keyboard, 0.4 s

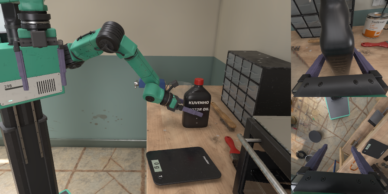R -262 175 549, 0 100 0, 89 0 46, 80. L 239 412 907, 93 37 6, 6 0 -100, 80. Camera 491, 0 36 93, 100 -1 0

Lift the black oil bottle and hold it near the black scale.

L> s1 x40
